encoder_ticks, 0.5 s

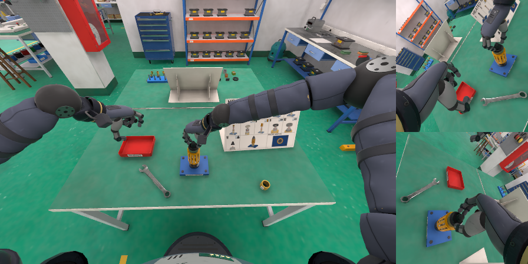R joints 106 23 -124 105 75 -26 35, 496 19 204, 0 0 -100, 51 86 0, 30, tips 15 24 124, 23 69 125, 6 69 125, -10 40 66, -22 39 59. L joints 55 68 -43 127 73 -74 23, 466 239 308, 0 0 -100, -87 49 0, 38, tips 15 -10 114, 15 -83 115, 7 -44 74, -10 -40 66, -21 -39 60. Torso joints 775. Base. Head 0 48. Camera 129 0 684, 67 0 -74, 0 -100 0
3254,2305,641,3247,2907,1748,2441,30,15,24,124,23,69,125,6,69,125,-10,40,66,-22,39,59,2670,2825,1555,3491,2880,1209,2312,38,15,-10,114,15,-83,115,7,-44,74,-10,-40,66,-21,-39,60,775,0,0,2048,2048,2594

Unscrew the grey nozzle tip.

3179,2253,747,3312,2619,1339,3097,29,15,25,124,24,69,125,6,69,125,-10,40,66,-21,39,59,2667,2828,1555,3491,2880,1214,2311,38,15,-10,114,15,-83,115,7,-44,74,-10,-40,65,-21,-39,60,776,0,0,2048,2048,2594
